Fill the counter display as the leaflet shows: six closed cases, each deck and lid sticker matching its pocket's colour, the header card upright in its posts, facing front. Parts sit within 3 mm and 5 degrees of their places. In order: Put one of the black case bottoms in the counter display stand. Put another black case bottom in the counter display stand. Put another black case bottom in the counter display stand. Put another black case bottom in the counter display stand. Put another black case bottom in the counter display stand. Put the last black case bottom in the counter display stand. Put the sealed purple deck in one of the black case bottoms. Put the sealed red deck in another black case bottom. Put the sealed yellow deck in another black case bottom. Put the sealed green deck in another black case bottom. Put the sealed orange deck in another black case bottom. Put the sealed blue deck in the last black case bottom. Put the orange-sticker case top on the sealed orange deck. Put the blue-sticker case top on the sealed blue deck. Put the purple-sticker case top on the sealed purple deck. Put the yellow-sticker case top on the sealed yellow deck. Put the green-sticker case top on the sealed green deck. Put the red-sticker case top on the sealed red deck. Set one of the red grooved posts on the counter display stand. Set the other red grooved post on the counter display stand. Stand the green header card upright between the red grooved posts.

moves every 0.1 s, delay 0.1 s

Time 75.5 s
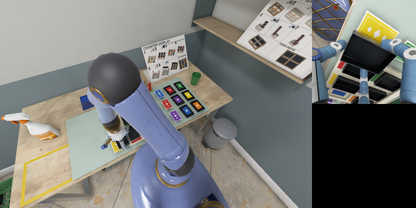C553 R455674318499600499449500586072t500456646i538522646m462522646e484538296

R541500527501501497500
R541500526
R540500526500501498500e513499513
R541500526500501498500
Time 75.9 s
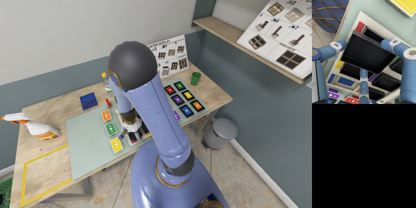C554 R476674331502600499451502587072t500456646i538522646m462522646e491537302

R540500526
R541500527501501498500
R540500527501501497500
R540500527
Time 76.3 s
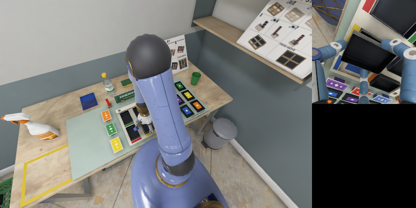C553 R492674341504600500452502587072t500456646i538522646m462522646e499537309

R538501525500500498500
R532503520500501498500
R523505515
R513509509501500499500
